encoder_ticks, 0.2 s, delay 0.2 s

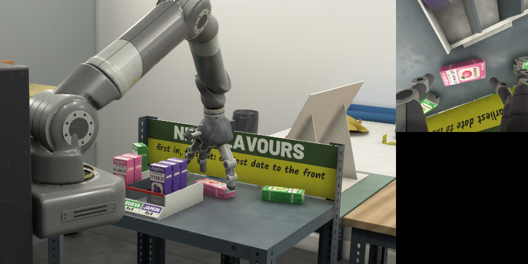R joints -3 52 30 81 -47 55 -53, 695 268 66, 14 7 -99, 14 99 9, 128, tips 0 -77 176, 30 121 160, 0 75 178, -30 120 160. Torso joints 884. Base. Camera -526 -1129 560, 62 76 -20, 78 -63 3
2008,2634,2394,2965,1519,2670,1442,128,0,-77,176,30,121,160,0,75,178,-30,120,160,884,0,0,2048

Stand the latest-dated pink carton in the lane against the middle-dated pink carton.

2011,2634,2394,2963,1527,2673,1453,128,0,-75,176,30,124,157,0,73,178,-30,124,158,884,0,0,2048
